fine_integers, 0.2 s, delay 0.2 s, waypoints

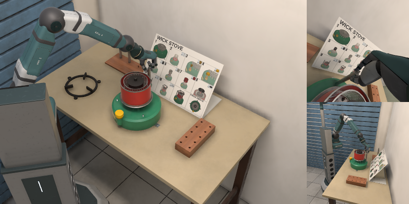R 251 -562 232, 1 -4 -100, 30 -95 4, 7, tips 16 31 125, 15 61 126, 7 45 70. Base. Camera -1178 -327 1427, 70 -13 -70, -18 -98 0
25143,-56190,23206,30687,4767,25,683,1607,3106,12450,1533,6108,12597,689,4469,6988,0,0,0

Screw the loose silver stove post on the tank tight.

25113,-56173,23272,30694,4839,32,970,1101,2959,12451,2083,6252,12600,688,4461,6903,1,0,-3
